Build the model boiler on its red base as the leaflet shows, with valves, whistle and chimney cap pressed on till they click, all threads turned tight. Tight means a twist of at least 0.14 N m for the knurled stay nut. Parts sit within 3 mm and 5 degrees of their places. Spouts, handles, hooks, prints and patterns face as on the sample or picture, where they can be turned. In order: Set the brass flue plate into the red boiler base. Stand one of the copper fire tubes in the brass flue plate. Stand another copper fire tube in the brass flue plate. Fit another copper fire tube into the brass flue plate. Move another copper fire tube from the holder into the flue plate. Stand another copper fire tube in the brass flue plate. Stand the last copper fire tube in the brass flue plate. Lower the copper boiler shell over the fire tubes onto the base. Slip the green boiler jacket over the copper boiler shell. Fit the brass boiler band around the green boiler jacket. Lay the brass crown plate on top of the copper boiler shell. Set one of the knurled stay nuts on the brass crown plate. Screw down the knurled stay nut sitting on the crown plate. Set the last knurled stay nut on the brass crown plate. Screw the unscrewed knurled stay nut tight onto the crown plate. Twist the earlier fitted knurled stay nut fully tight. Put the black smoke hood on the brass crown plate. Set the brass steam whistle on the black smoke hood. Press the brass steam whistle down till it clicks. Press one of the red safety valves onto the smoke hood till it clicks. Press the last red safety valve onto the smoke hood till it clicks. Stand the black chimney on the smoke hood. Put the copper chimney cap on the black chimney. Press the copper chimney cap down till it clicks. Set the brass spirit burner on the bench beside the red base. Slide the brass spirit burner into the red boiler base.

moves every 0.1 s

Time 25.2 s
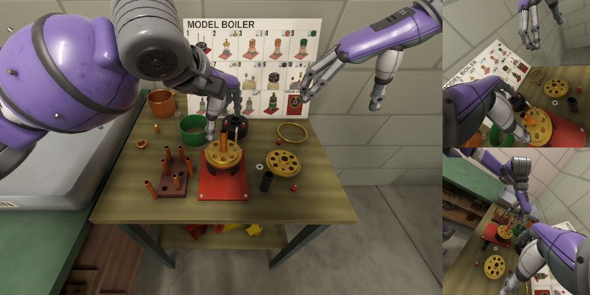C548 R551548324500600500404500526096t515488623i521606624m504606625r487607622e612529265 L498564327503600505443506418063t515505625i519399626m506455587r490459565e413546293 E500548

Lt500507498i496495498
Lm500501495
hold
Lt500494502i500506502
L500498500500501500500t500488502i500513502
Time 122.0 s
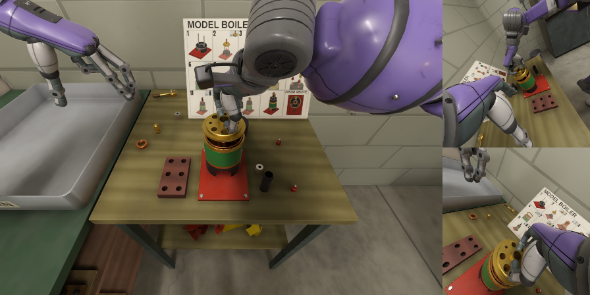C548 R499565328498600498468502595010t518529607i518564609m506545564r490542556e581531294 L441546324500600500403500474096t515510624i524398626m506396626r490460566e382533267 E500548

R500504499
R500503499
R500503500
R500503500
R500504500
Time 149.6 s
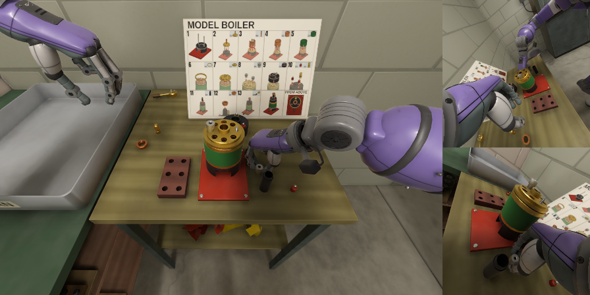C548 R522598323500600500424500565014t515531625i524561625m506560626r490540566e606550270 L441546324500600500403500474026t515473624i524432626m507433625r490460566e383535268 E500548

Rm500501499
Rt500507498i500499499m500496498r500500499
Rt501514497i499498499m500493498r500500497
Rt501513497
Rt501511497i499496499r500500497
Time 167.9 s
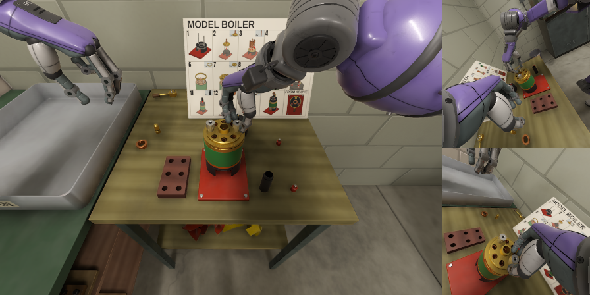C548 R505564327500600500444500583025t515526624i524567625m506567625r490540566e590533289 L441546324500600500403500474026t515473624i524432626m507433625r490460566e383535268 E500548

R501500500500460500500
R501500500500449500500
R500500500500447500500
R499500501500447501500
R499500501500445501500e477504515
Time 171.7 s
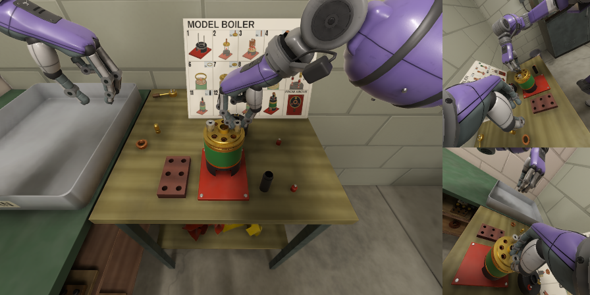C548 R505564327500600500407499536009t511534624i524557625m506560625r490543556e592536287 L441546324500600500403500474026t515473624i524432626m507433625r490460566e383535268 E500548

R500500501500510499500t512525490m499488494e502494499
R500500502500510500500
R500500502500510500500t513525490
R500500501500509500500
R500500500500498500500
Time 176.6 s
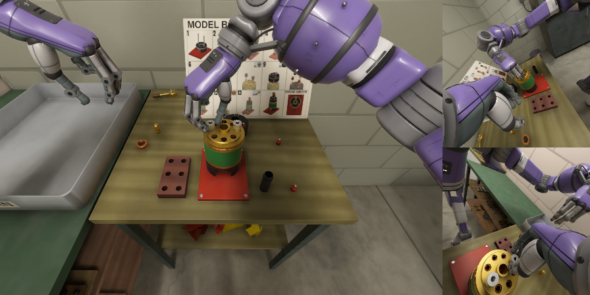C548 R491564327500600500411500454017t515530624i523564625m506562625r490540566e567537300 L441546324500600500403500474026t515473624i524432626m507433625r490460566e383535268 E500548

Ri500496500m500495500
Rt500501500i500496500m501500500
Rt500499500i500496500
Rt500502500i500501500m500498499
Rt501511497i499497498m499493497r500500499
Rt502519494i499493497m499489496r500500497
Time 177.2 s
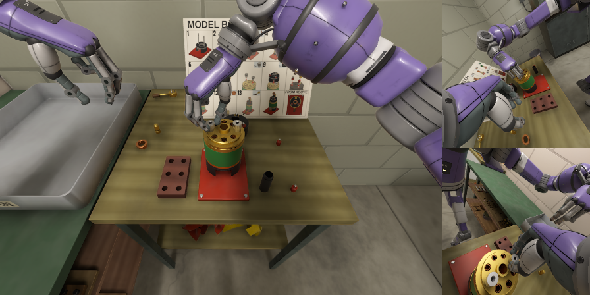C548 R491564328500600500411500454012t515533624i523560625m506560625r490540565e566537300 L441546324500600500403500474026t515473624i524432626m507433625r490460566e383535268 E500548

R500500500500501500500i499492497
R501500499500506500500t501518494r500500497
R501500499500513500500i498492498r500500497
R501500499500520500500m500490496r500500497e518499494
R501500499500525500500t503521492i498491497m500489495r500500497
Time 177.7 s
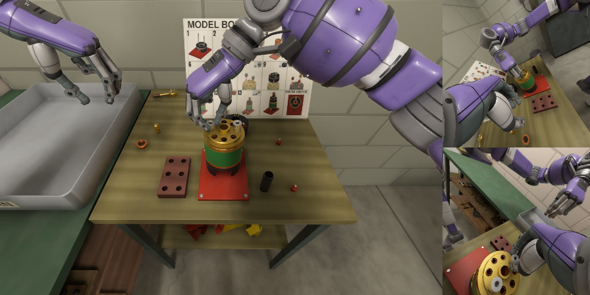C548 R491564327500600500403500474010t513534624i524558625m507560626r490540560e571537299 L441546324500600500403500474026t515473624i524432626m507433625r490460566e383535268 E500548

R501500500500527500500t505522491m499487494r500501497
R501500500500528501500t507524491i498490496m499486493
R500500501500528501500m499485493r500501498e517494493
R500500501500528500500t510523491
R501500501500528500500
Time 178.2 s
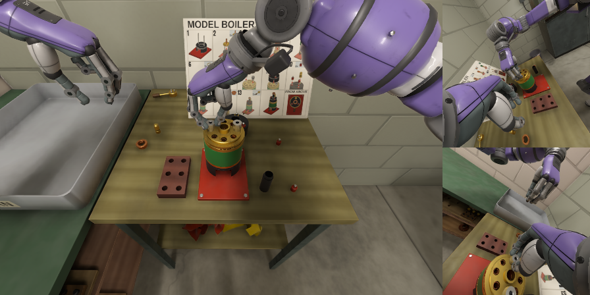C548 R491564327500600500402500522010t509534623i524557624m508561626r490542557e580535295 L440546324500600500403500474026t515473624i524432626m507433625r490460566e383535268 E500548

R501500501500527500500t512524491r500501499
R501500501500521500500t514523491m498484492
R501500501500515499500
R501500500500511499500t515524490
R501500499500510500500
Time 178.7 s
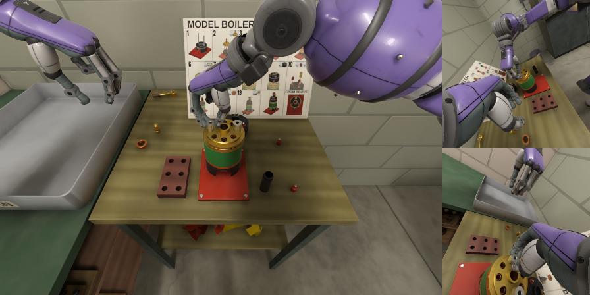C548 R491564327500600500413500550009t509535623i524558625m507560626r490543556e582533294 L441546324500600500403500474026t515473624i524432626m507433625r490460566e383535268 E500548

R501500499500509500500t516523491i497489496
R500500500500511500500
R500500500500517499500
R501500500500523499500e497491502
R501500501500527499500
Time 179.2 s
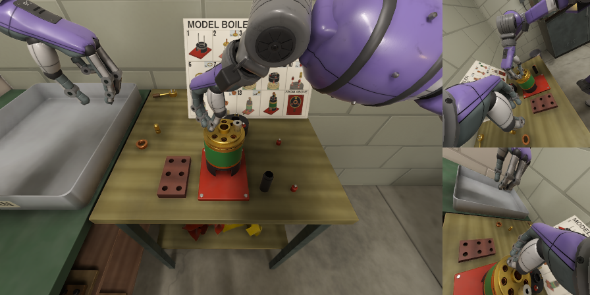C548 R491564327500600500431500572004t525540622i523556624m507561626r490543556e581531295 L441546324500600500403500474026t515473624i524432626m507433625r490460566e383535268 E500548

R502500502500529499500t499518492m498483491
R504500501500529499500t492511495m498485494
R505500500500529500500
R505501499500528499500
R505501499500529499500i499490496e481491507
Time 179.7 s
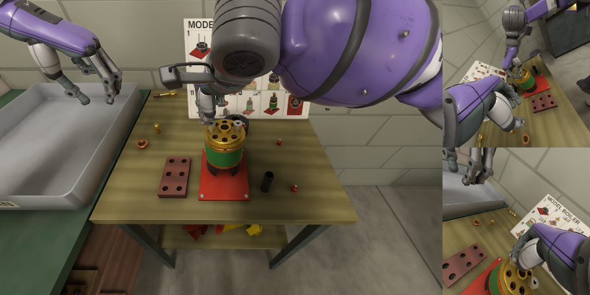C548 R490564327499600501473499596000t525550618i522555624m505560626r490543556e574529298 L441546324500600500403500474026t515473624i524432626m507433625r490460566e383535268 E500548

R505502500499529499500t493507497m500485493
R506502499499528499500i499491497
R505502498499522499500t493508497e484494505
R505503498499514498500m499485493e488493503
R505503498499510498500t492509496i498490496e492490501
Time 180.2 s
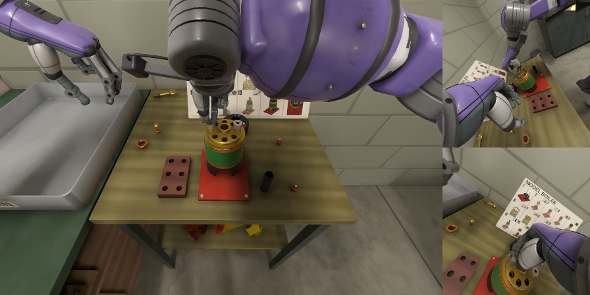C548 R490563328499600501510499600000t527550619i524556625m506559626r490543556e565524301 L441546324500600500403500474026t515473624i524432626m507433625r490460566e383535268 E500548

R504503498499510498500e493490501 Le500500500
R504503498499510499500e492491501
R504503498499511499500t492510496m499485493e493491501
R504502497499517499500e488484501
R504503497499522499500e481479500
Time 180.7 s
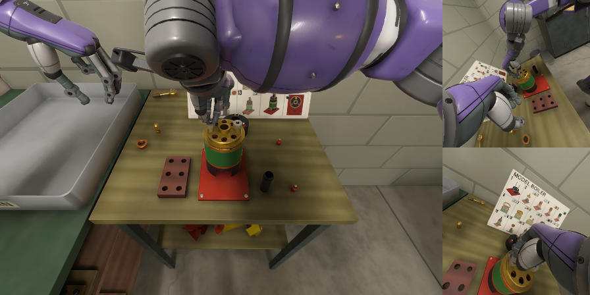C548 R490563328499600501532499595000t527549619i524556625m506558626r490543556e560519301 L441546324500600500403500474026t515473624i524432626m507433625r490460566e383536268 E500548

R504503497499520499500e483480499
R503502496498514499500e487486499
R503502495498511499500t492509496i498490496m499485493e490491499
R502502496498510499500e490494500
R502503496499509499500e490495500
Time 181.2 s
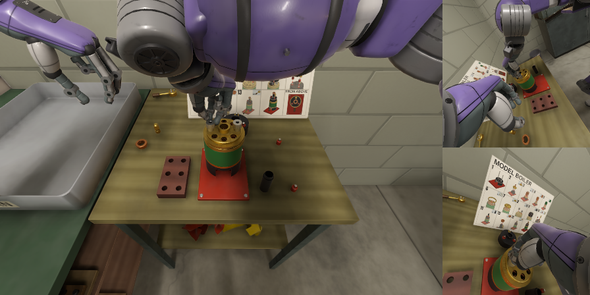C548 R491563328499600501554499584000t528550619i524556625m504555625r490543556e553512301 L441546324500600500403500474026t515473624i524432626m507433625r490460566e383536268 E500548

R502503496499510499500e491492499
R501503496498516499500t491510496i497488495e484486497
R501503496498521499500e480483496
R501503496498516499500e485488497
R501502496499507500500i498487495
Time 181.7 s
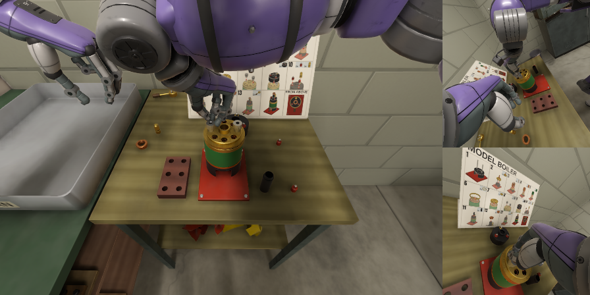C548 R491563328500600501573499568000t528550620i523556625m504555625r490543556e547505299 L441546324500600500403500474026t515473624i524432626m507433625r490460566e383535268 E500548

hold
hold
R500500499500500500500
Rt491511495
hold
hold
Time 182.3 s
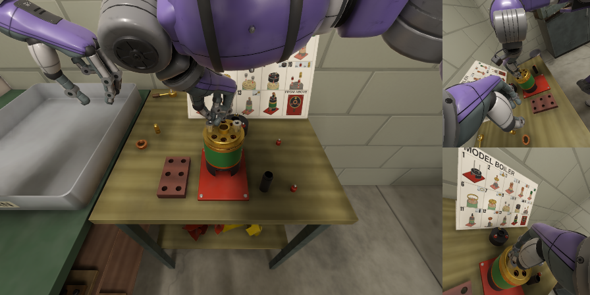C548 R491563329499600503574499568000t526551619i523557626m504552625r490543556e546505300 L440546324500600500403500474026t515473624i524432626m507433625r490460566e383535268 E500548

hold
R500500499500500500500t492510495
hold
R499500499t493509495
Rt493508494i497487495
hold
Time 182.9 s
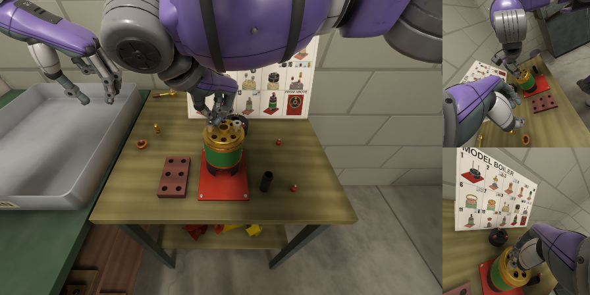C548 R492563329499600503574498567000t524551618i522557626m504550623r490543556e547505300 L440546324500600500403500474026t515473624i524432626m507433625r490460566e383535268 E500548

Rt494506495i498490496m501494496
Rt493494500i500499499m501502499r500499503
Rt493479504i502509501m501513501r500499505
Rt493474505i502514502m501517502r500499505
Rt494472506i502511501m501514502r500499506
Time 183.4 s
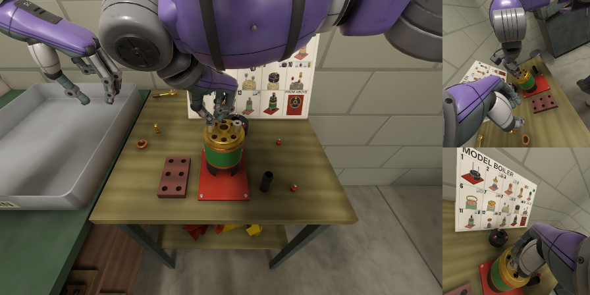C548 R492562329499600504574498567012t518539619i523568627m506564625r490541561e547505300 L441546324500600500403500474026t515473624i524432626m507433625r490460566e383535268 E500548

Rt495474506i501504500r500499505
Rt495477505m500501500
Rt495479505
R497506496496490499500t496483504i500499499r500500501e503495498
R497509494496471498500t497485504e516489495
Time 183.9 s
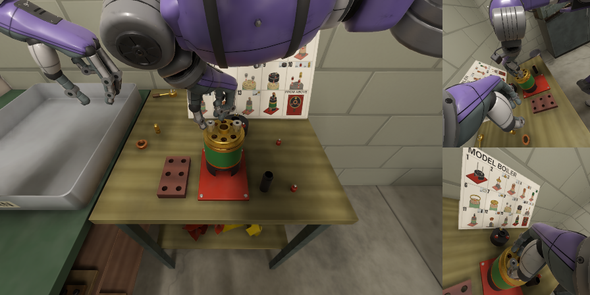C548 R491563329499600501568500573035t513518625i524568626m506567625r490540566e547504299 L440546324500600500403500474026t515473624i524432626m507433625r490460566e383535268 E500548

R498506494498455498500t500499501e532491494
R500502496499449499500t502508499e544502495
R500500498500449500500t502510499i500499500
R500500500500448500500
R500499500500448500500
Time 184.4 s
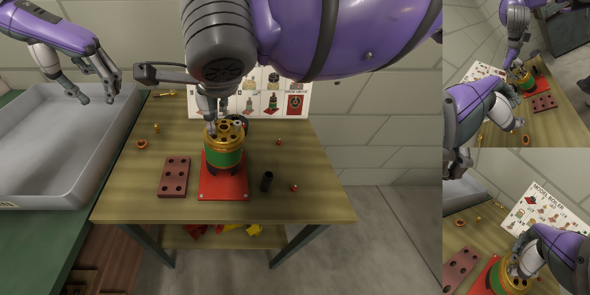C548 R491564327501600500486500599027t515526624i524568626m506567625r490540566e567505296 L441546324500600500403500474026t515473624i524432626m507433625r490460566e383535268 E500548

R500500500499449501500e542514488
R501500500499449501500
R501499501500450501500
R500500501500451501500
R500500502500453501500
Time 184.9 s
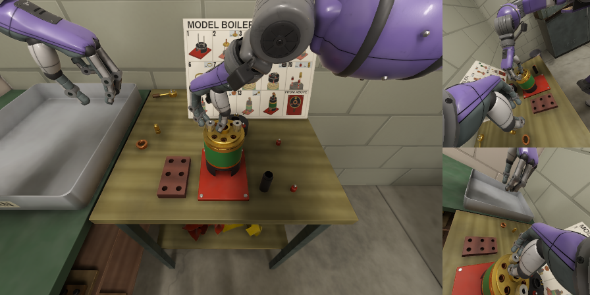C548 R491564327500600500415500553026t515526624i524567626m506567625r490540566e583513292 L440546324500600500403500474026t515473624i524432626m507433625r490460566e383535268 E500548

R500500501499453500500
R500500501500452500500
R499500500500449500500
R500501500500448500500e468517517
R499500500500453500500
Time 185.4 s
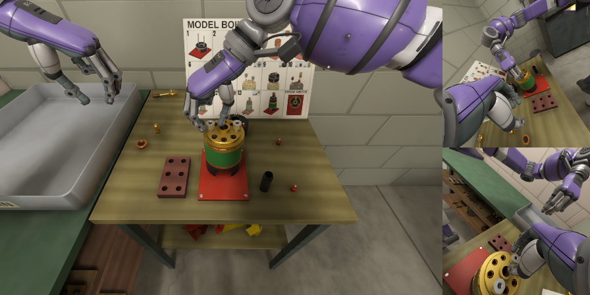C548 R491564327500600500405500470026t515526624i524567626m506567625r490540566e575524297 L441546324500600500403500474026t515473624i524432626m507433625r490460566e383535268 E500548

R499500500500470501500
hold
hold
hold
R500500501
hold
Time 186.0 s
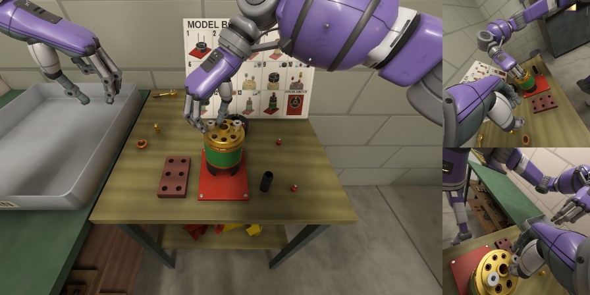C548 R491564327500600500412500453025t515527624i524567626m506567625r490540566e570526300 L441546324500600500403500474026t515473624i524432626m507433625r490460566e383535268 E500548

hold
Ri500498500
Rt500504500i500494500m500496500
R500501500500501499500i500494500
Rt500505500i500494500m500496500
Rt500505500i500494500m500495500
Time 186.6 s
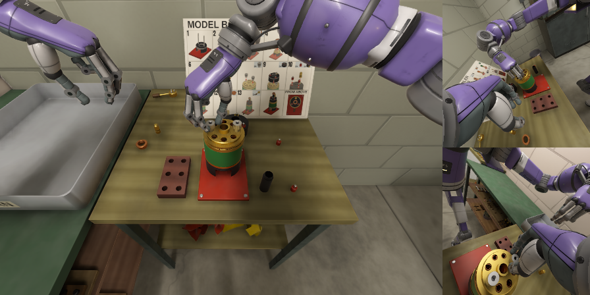C548 R491564327501600500411501454016t515531625i524560626m506563625r490540566e569526300 L441546324500600500403500474026t515473624i524432626m507433625r490460566e383535268 E500548

Rt500505500i500494500
Rt500503500i499499499m500501500
Rt501510497i498494498m500496498r500500499
Rt502519493i498490496m499491496r500500497
Rt503525489i497486494m499488494
Rt501517494i498489496m500492496r500500497
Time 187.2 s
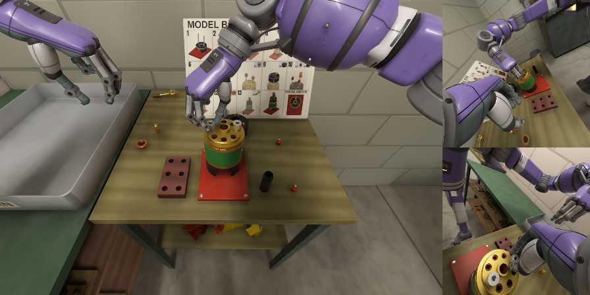C548 R491564327501600500411501454010t515534624i523558625m506561624r490540563e569526300 L441546324500600500403500474026t515473624i524432626m507433625r490460566e383535268 E500548

Rt501512496i499493498m500494498
Rt500504499i500498499m500498499r500500501
Rt500499500i500501500m500501500
Rt500499500i500501500m500501500
Rt500498500i500502500m500502500
Rt500498500i500502500m500502500
Rt500494500i500507500m500506500
Rt500493500i499507500m500504500r500500501
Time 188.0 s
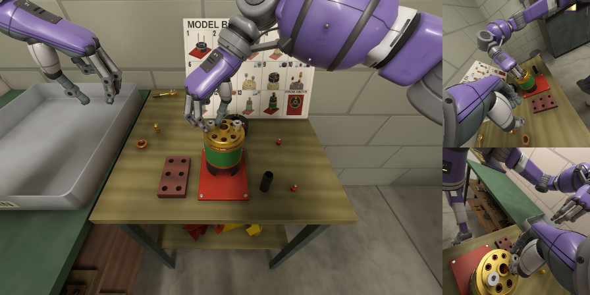C548 R491564327501600500411501454022t515529624i524564626m506567625r490540564e569526300 L441546324500600500403500474026t515473624i524432626m507433625r490460566e383535268 E500548

Rt499493500r500500502
hold
hold
R500500500500499500500
Rt500499501
R499500501
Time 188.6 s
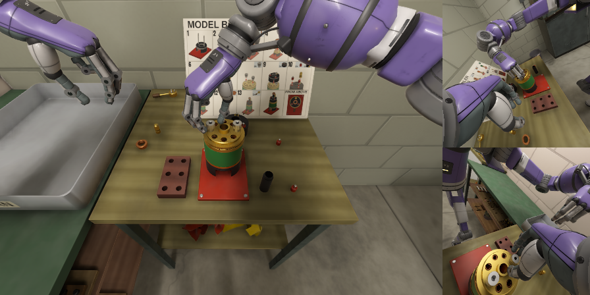C548 R491564327501600500412501453029t515524624i523568626m506567625r490540566e569526300 L441546324500600500403500474026t515473624i524432626m507433625r490460566e383535268 E500548

Rt500500501
hold
Rt499501500
R499501500
Rt499501500
Rt499502499
hold
Rt500505500i500496500m500498501
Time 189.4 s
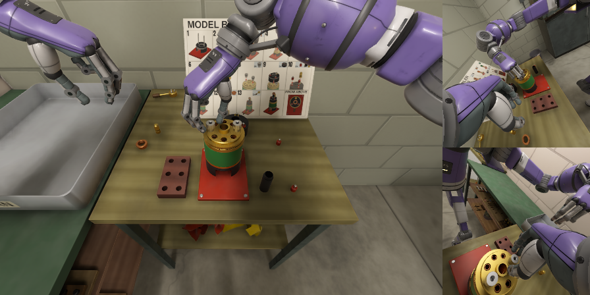C548 R491564328501600500411501453027t515525624i523568626m506567625r490540566e569526300 L441546324500600500403500474026t515473624i524432626m507433625r490460566e383535268 E500548

R500500500500500501500t500505500i500494499m500496500
Rt500505500i500494500m500495500
R500501500t500506500i500495500m500495500
Ri500495500m500495500
Rt500506500i500494500m500495500
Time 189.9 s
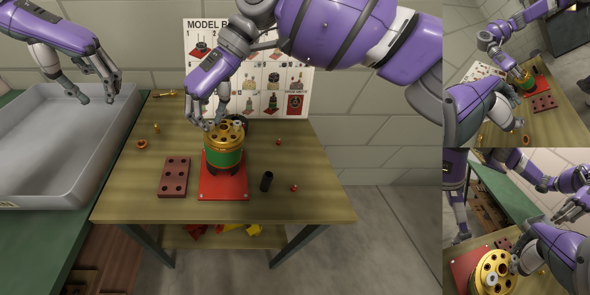C548 R491564328500600500411500453015t515530625i524560626m506561626r490540566e569526300 L441546324500600500403500474026t515473624i524432626m507433625r490460566e383535268 E500548

Rt500501500i500499500m500497500
Rt501511497i499495498m500496498r500500499
Rt502521493i498491496m500492496r500500497
Rt503528489i498487495m499489494
Rr500500497
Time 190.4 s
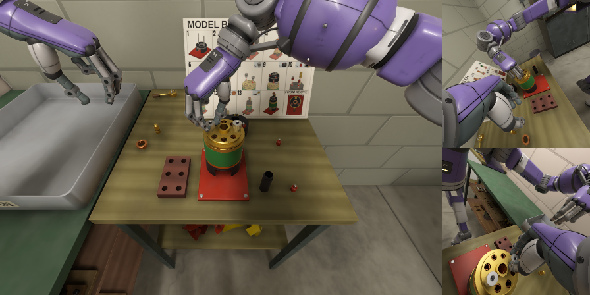C548 R491564328500600500411500453011t515533625i524558625m506559625r490540563e569526300 L441546324500600500403500474026t515473624i524432626m507433625r490460566e383535268 E500548

R499501500500501501500i497486495m499488495r500500497
R499500500499506501500r500500497
R499500501499513500500m500490496r500500497
R499501501500520500500e517493493
R499501501501525500500t503526489r500501497
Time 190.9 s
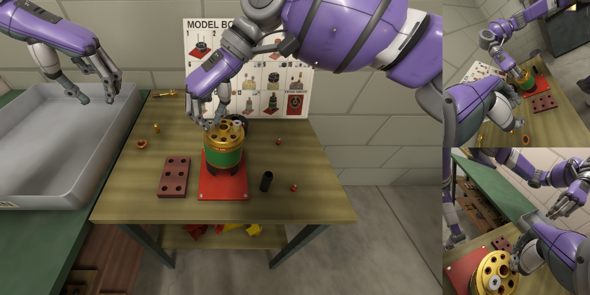C548 R491564328500600499405499468009t514533624i523558626m505557625r490541559e573525298 L441546324500600500403500474026t515473624i524432626m507433625r490460566e383535268 E500548

R499500501500528500500
R499500501500528500500
R499500502500528500500t508526490i498488495m501490495r500501499
R499500502500528500500e512485493
R499500503500529500500t512526490m500488494r499501499
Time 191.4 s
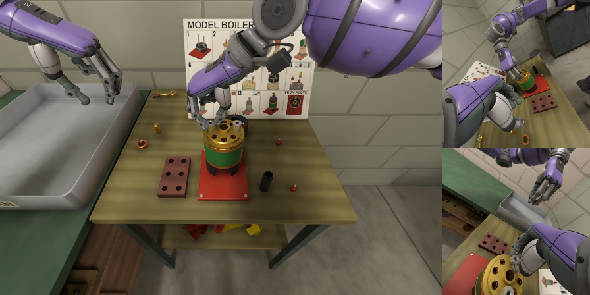C548 R491564327500600499401500516008t507534623i524555625m507559625r490542556e581520294 L440546324500600500403500474026t515473624i524432626m507433625r490460566e383535268 E500548

R500500503501528500500
R500500503501522501500t516526490i497492496m498487493e504486495
R500500503500515501500
R501500503500511500500t519526490i497491496
R499500500500510500500i496486495m500492497
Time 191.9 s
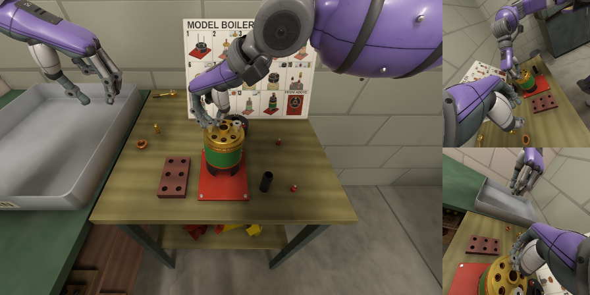C548 R491564328499600500412499548006t509535623i525558625m505555623r489543556e583514292 L440546324500600500403500474026t515473624i524432626m507433625r490460566e383535268 E500548

R499499499500510500500
R499500499500511500500
R499500499500517499500t518525490i496484493m500494497e494488500
R499500499500522499500
R498500499500520500500
